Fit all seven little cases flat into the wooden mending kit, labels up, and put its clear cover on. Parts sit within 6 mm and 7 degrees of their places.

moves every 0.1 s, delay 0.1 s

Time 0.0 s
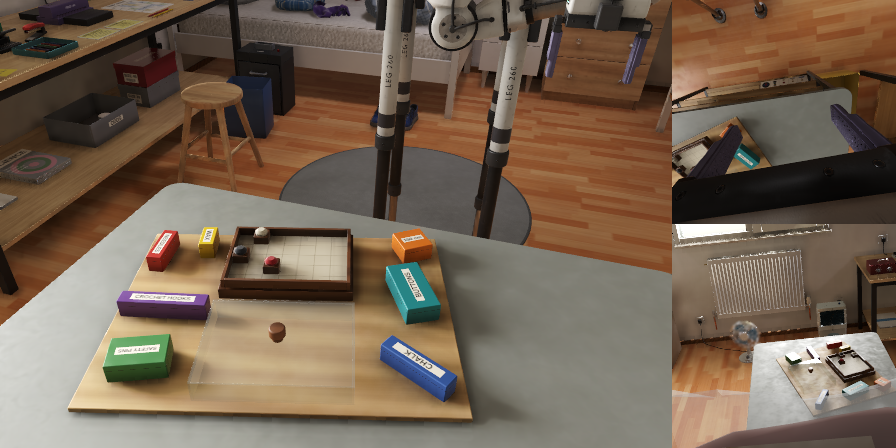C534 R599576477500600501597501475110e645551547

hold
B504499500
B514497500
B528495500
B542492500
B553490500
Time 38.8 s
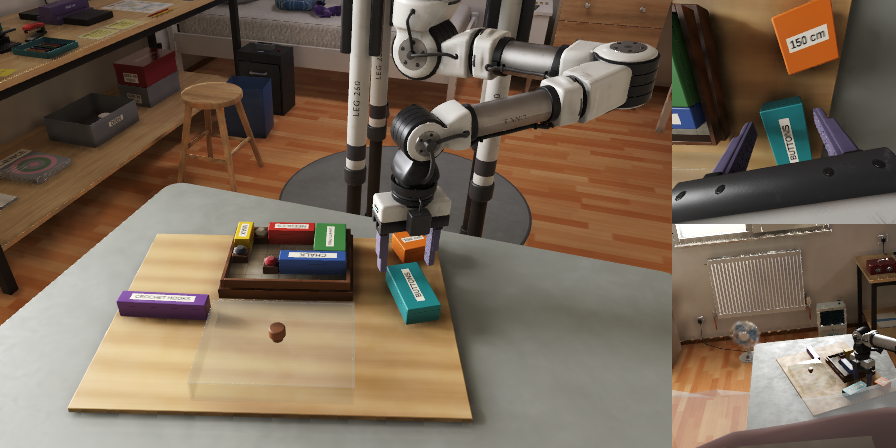C534 R524640434500600500597500523071e608570466

R500510500
R500507500
hold
hold
R500500500500500500472
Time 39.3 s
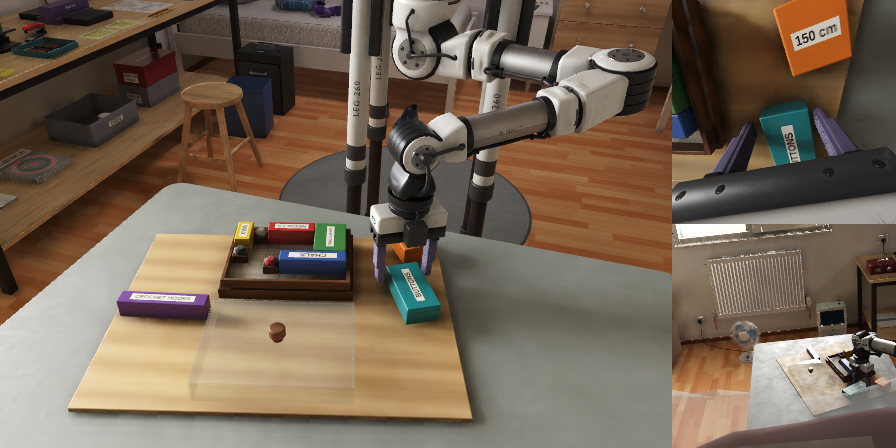C534 R524645433500600500597500523071e607572465

hold
hold
hold
hold
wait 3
R500487500
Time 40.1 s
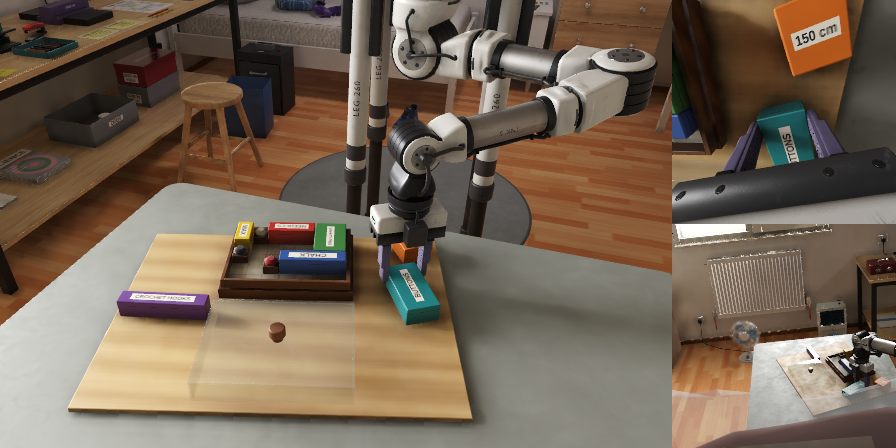C534 R524645433500600500597500523054e607572465

R498473501500499500500
R489465503500493500500
R479466505500487500500
R471474506500483500500
R469482507500481500500
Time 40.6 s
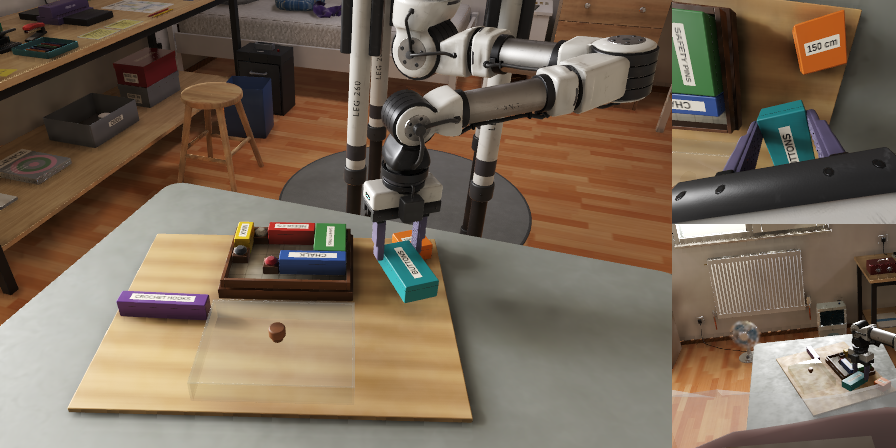C534 R519632435500600500595500532054e605566463

R468489507500480500500
R468492507501480500500
R468495507501480501500
R469495508500481501500
R469496508500481500500e474497483
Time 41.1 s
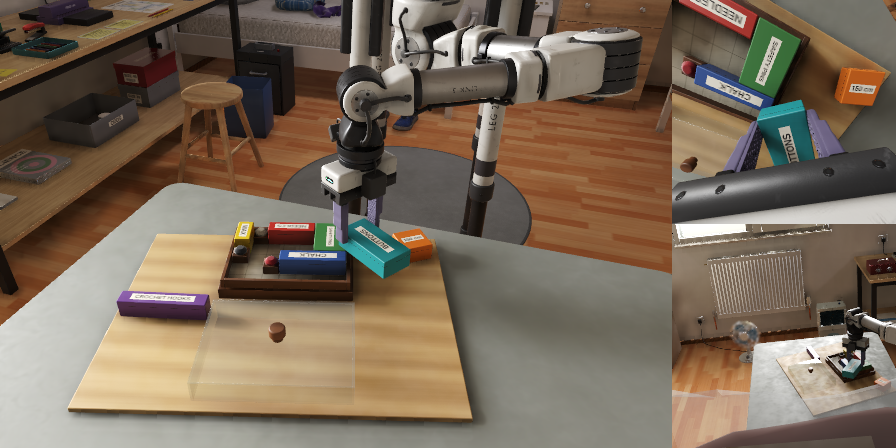C534 R503626438500600501578499563054e592561452

R468496507500480500500
R468496507500480501500
R469496508500481501500
R469496508500481500500
R469497507500480500500
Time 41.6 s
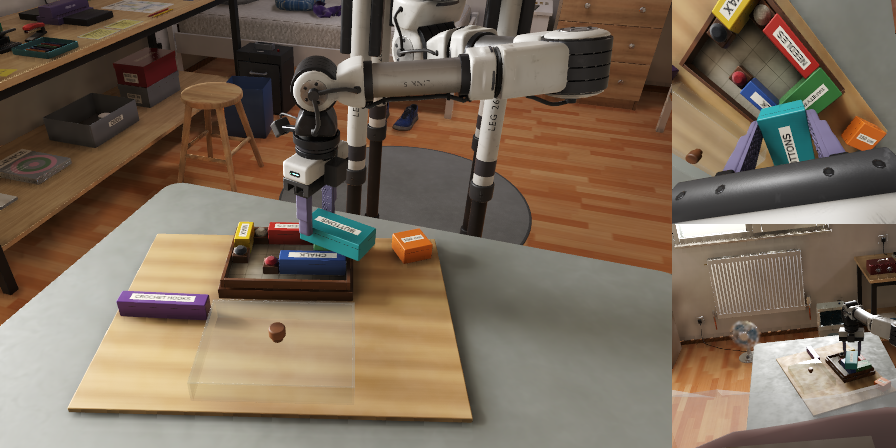C534 R487624442500600501551499586054e577558444

R468497507500480501500
R469498507501481501500
R469501507501481501500
R470504507500482500500
R476508506500485500500
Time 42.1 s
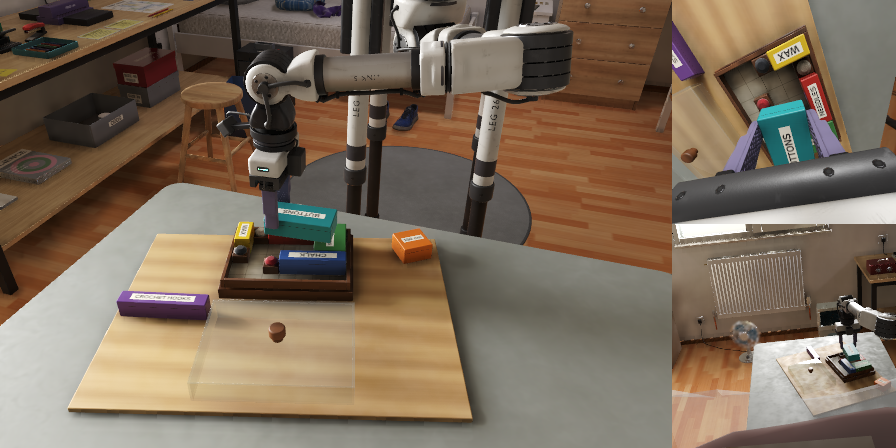C534 R471623445499600502518498598054e561556439

R484511504500490500500
R492509502500495501500
hold
hold
hold
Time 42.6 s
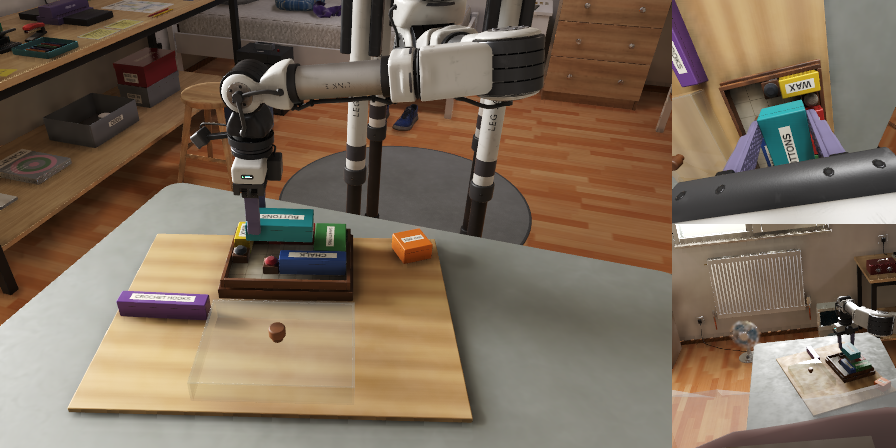C534 R463627447499600502502498600054e553556437

R500507500500501498500
R500514501499502496500
R500516501
R500513501
R500511500
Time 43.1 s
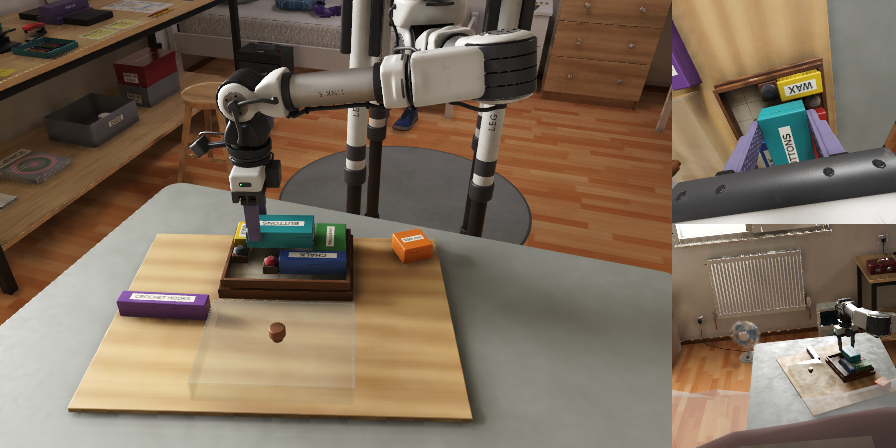C534 R463632447502600501504499600054e550558437

R500511500
R500511500
R500510500
R500508500
R500506501500500500514
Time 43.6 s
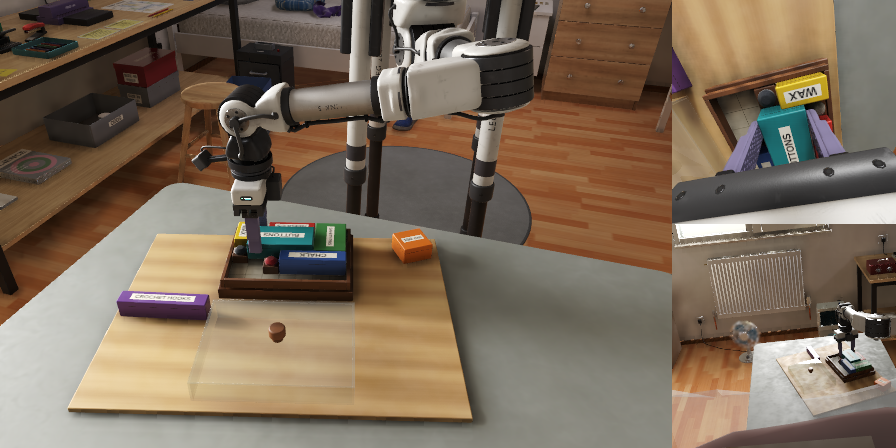C534 R463638447502600501504499600054e550560436

R500503501500500500507
hold
hold
R500503501
R500503498
